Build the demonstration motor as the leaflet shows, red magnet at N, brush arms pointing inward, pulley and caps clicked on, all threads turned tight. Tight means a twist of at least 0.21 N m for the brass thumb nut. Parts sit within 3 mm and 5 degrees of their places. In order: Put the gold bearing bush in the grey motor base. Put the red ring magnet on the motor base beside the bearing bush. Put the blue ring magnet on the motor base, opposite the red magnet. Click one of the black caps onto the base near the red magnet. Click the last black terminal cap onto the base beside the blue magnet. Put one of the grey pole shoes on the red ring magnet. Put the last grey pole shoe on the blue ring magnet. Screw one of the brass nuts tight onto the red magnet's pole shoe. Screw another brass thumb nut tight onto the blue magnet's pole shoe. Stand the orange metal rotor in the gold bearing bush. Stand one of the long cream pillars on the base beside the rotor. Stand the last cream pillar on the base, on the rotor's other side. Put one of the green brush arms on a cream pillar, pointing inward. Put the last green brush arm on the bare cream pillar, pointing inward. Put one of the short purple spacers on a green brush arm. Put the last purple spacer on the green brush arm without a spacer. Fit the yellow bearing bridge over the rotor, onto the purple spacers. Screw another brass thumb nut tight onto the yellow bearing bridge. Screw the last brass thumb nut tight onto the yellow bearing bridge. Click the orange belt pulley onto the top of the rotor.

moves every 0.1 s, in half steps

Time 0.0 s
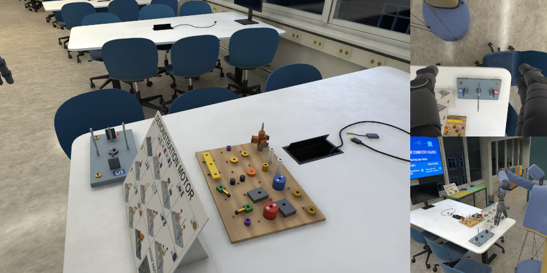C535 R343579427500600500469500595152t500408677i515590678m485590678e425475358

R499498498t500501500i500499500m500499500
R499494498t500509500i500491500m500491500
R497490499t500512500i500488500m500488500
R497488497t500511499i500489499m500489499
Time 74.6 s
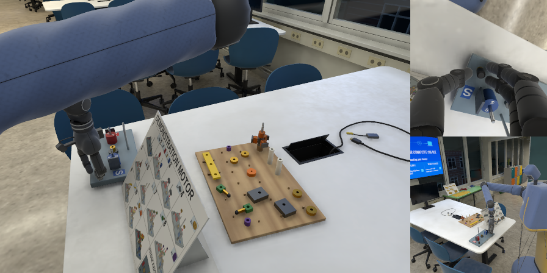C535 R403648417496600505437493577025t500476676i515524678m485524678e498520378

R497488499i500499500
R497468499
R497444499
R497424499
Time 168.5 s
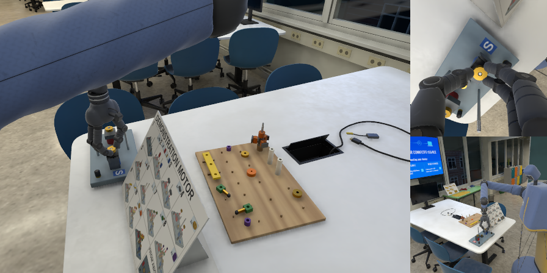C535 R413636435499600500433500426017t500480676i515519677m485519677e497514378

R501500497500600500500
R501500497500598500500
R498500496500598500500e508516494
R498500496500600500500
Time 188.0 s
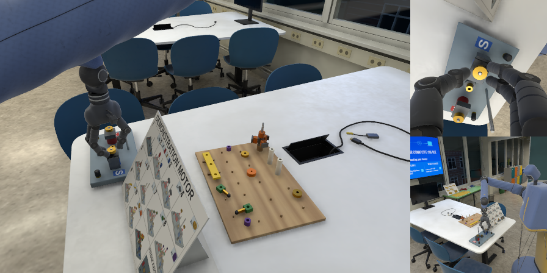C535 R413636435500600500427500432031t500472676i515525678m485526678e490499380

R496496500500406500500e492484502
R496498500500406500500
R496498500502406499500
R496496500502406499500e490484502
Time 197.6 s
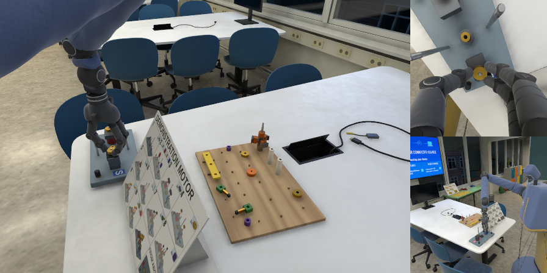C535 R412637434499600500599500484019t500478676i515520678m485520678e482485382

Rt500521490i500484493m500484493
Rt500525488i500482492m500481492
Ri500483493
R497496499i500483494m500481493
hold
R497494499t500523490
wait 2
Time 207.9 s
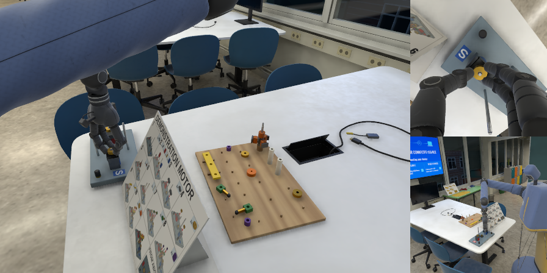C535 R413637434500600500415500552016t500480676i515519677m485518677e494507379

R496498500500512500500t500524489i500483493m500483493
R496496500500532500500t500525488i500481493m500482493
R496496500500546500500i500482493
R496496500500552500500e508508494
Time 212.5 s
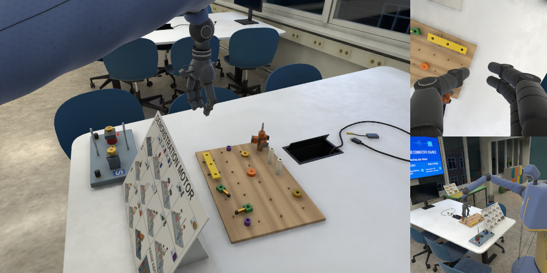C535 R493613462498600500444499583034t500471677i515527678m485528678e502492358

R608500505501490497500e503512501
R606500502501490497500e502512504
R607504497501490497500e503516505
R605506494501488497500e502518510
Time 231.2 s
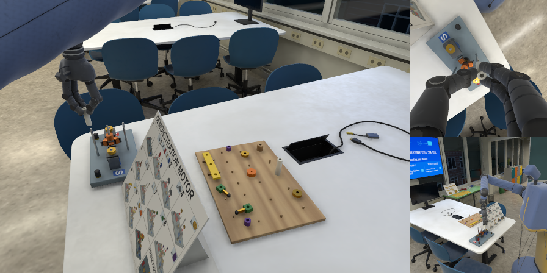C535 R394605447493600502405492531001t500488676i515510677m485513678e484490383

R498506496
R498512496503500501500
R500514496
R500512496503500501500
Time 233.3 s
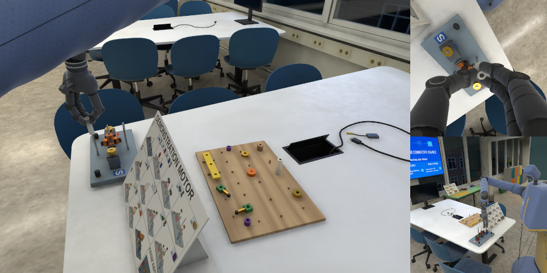C535 R395614446492600503405492531001t500488676i515510677m485513678e485496384

R502500504
R497500503
R495500498
hold
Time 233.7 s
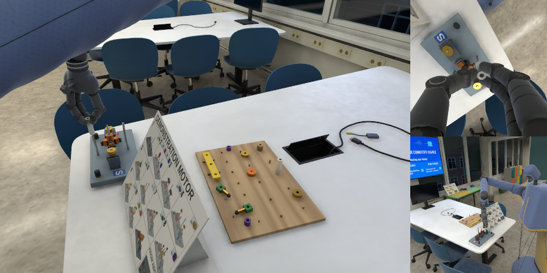C535 R395615446492600503405492531001t500488676i515510677m485513678e485496385

hold
R497498499
hold
R497500499
R497512499
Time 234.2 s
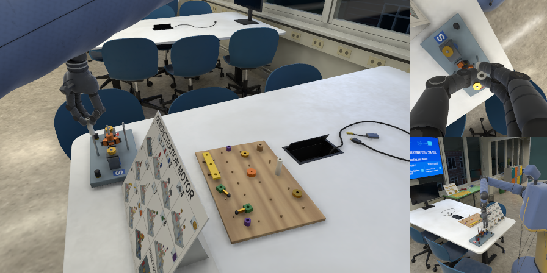C535 R395615446492600503405492531001t500488676i515510677m485513678e485496385

R497528499
R498542501
R498550501497500499500
R497556499t500511496i500496499m500487495e499536516
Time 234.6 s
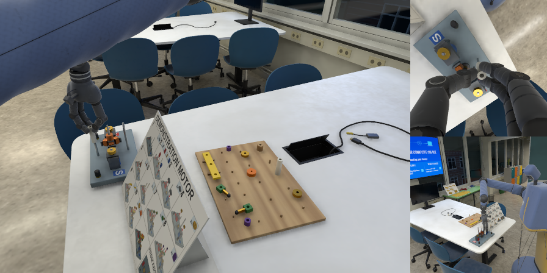C535 R395625446492600501405492531001t500488676i515510677m485513678e485502387

R497556499t500512495i500495498m500486494
R497554499t500513494i500494498m500485494
R497550499498498501500t500513494
R497540499
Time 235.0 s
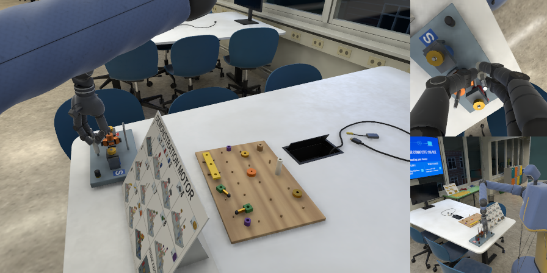C535 R395636446492600500405492531001t500488676i515510677m485513678e485510390

R497528499t500508497i500497499m500490496
R497514499t500503499i500499500m500496499
R499504498t500499500i500501500m500501500
Rt500498500i500502500m500502500
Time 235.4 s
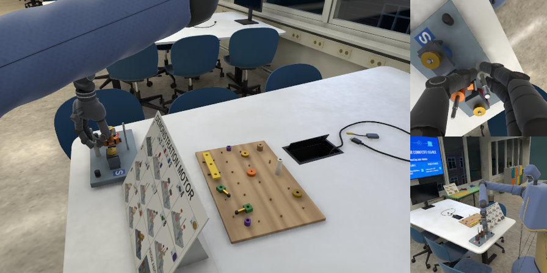C535 R395639446492600500405492530003t500487676i515511678m485515678e485513391

Rt500497500i500504500m500503500
R497500499t500496500i500505500m500504500
Rt500491500i500512500m500510500
Rt500492500i500514501m500510500
Rt500494500i500512501m500509500
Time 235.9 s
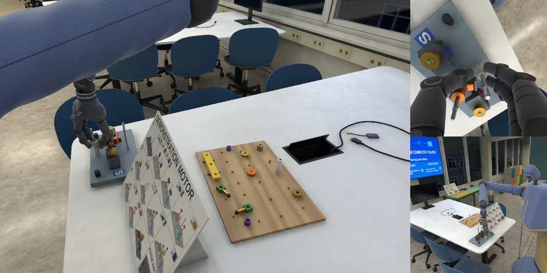C535 R395640446492600500405492530021t500479676i515521678m485523678e485513391

R498494501t500497500i500503500m500501500
R497478499i500499500m500497500e498484496
R497458499i500497500
R497436499
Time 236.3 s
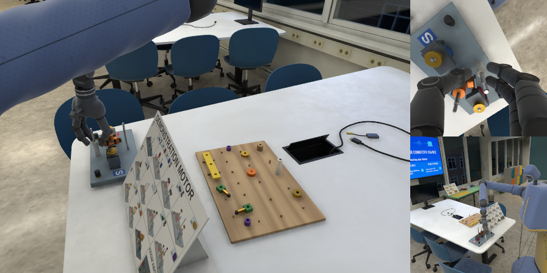C535 R395635446492600500405492530026t500476676i515524678m485524678e485509390

R500424500
R515414504499496498500e507446472
R535416508499490498500e514444463
R568438513500486500500e528460450
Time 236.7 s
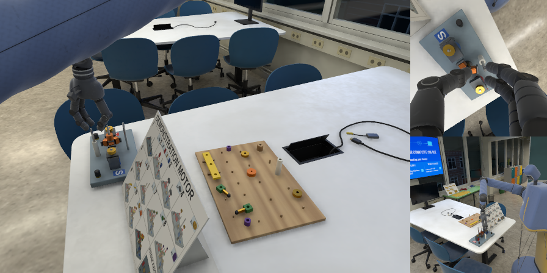C535 R399619447493600501404493527025t500476676i515523678m485523678e486498385

R593466517500484500500e537480446
R609482516500482500500e540492444
R608490514499482498500e537498450
R609494512499484498500e533498452
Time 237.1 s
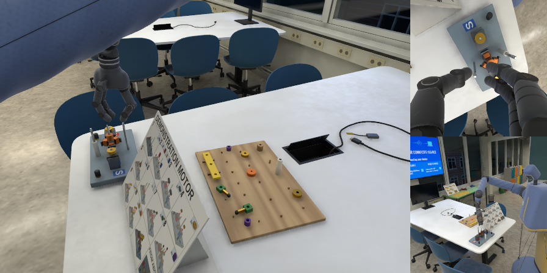C535 R420614451492600500401492515025t500476676i515523678m485523678e494495373

R607498508499484498500e531500453
R607500504501484497500e531502453
R608502501501484497500e531504453
R609502498501486497500e529504454
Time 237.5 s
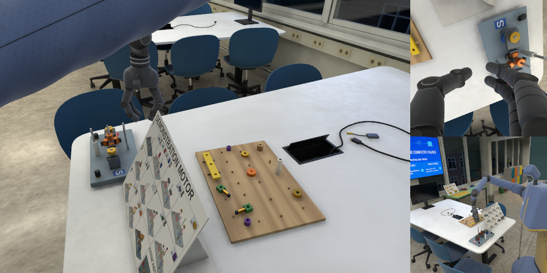C535 R443615452492600499400492503025t500476676i515523678m485523678e501495363

R608504496501486497500e525504458
R607504493499486498500e522504461
R610506491499486498500e521508464
R607506488501486497500e520510467
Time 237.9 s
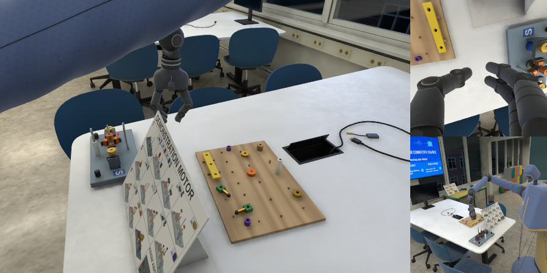C535 R467616450492600498401492493025t500476676i515523678m485523678e506496354

R605508485501484497500e518508467
R607508484501484497500e516506468
R606510482501486497500e514510474
R607510479501486497500e514510474
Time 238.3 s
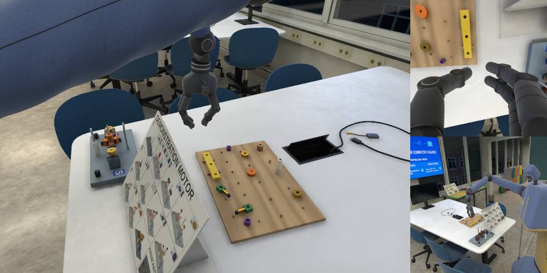C535 R490619447492600498402492482025t500476676i515523678m485523678e509497346

R604510477501486497500e513510476
R606510473499484498500e511508480
R602510473499484498500
R603512470501486497500
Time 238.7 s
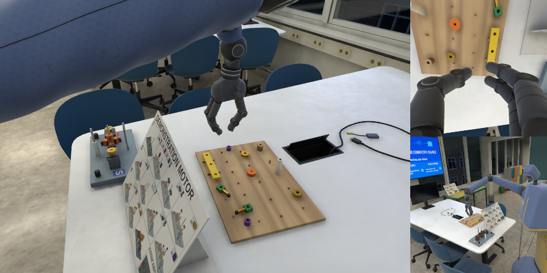C535 R512622442492600497405492471025t500476676i515523678m485523678e512498341

R603514466501486497500
R600514463501484497500
R599514461501484497500e515532484
R598516459501484497500e516538486
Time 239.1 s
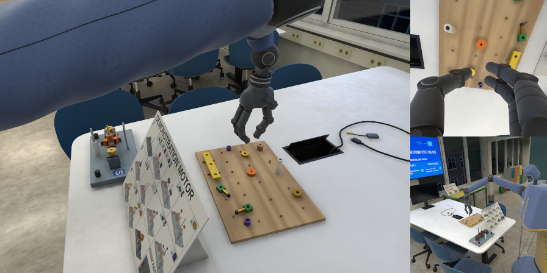C535 R534625435493600497409492460025t500476676i515523678m485523678e515502336

R593520457499484498500e510530493
R579518461499484498500e505520497
R566518465501486497500
R544518476501490497500e508530498
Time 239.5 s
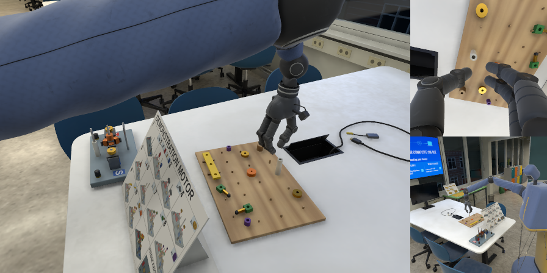C535 R552630426493600496414492450025t500476676i515523678m485523678e517506334

R527518483499492498500e507538501
R514510492
R502502495
hold
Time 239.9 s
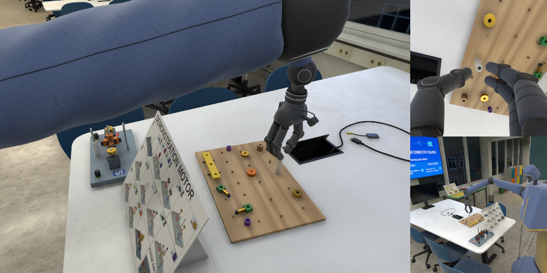C535 R556633424494600496416492447025t500476676i515523678m485523678e518510333

hold
hold
hold
R497510499
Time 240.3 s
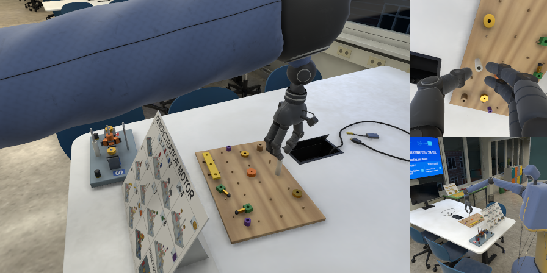C535 R556633424494600496415493447025t500476676i515523678m485523678e518510333

R497522499
R497530499
R498528501t500504500i500496500m500496500
R497522499i500495500m500495500
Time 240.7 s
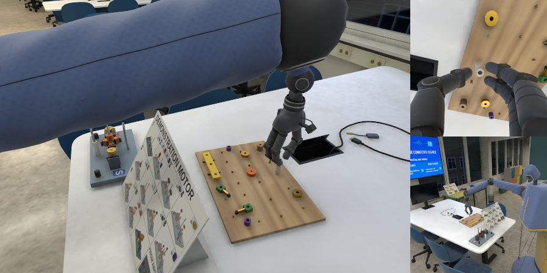C535 R556640424494600495415492447021t500478676i515521678m485521678e518513334

R497514499t500505500i500495500
R497506499t500505500i500495500m500495500
Rt500504500i500495500m500495500
Rt500504500i500495500m500495500
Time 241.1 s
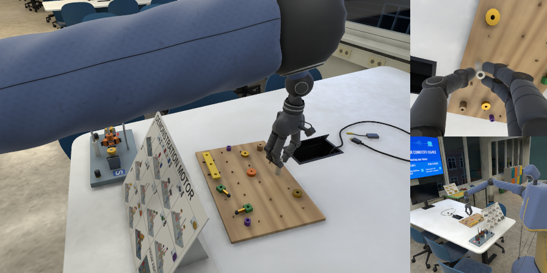C535 R556642424494600496415493447010t500483676i515515678m485515678e518515334

Rt500504500i500495500m500495500
Rt500505500i500495500m500495500
Rt500501500i500499500m500499500
Rt500506497i500495498m500496498
Rt500511495i500491496m500492496
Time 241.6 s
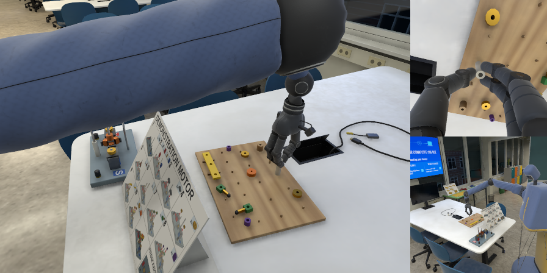C535 R556642424494600496415493447006t500485677i515513679m485513678e518515334

R497490499t500515493i500488495m500488495
R497480499
R496466500500498500500t500514494i500488495
R491456500500496500500i500487494
